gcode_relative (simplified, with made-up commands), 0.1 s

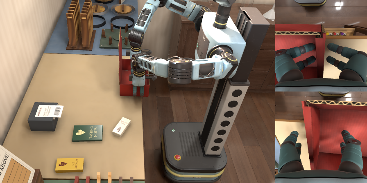R 460 -87 854, 0 -9 -100, -4 100 -9, 110, tips 19 -66 131, 19 60 133, -19 64 132, -19 -66 131. L 445 132 839, 0 0 -100, 1 100 0, 26, tips 19 21 109, 19 -21 109, -19 -21 109, -19 21 109. Base. Camera 518 1216 1803, -5 -75 -66, -100 2 5

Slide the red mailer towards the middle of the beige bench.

T1 G91 G1 X0.0 Y0.0 Z0.0 A0.0 B0.0 C0.0 S111.7
T2 G91 G1 X0.0 Y0.0 Z0.0 A0.0 B0.0 C0.0 S16.0
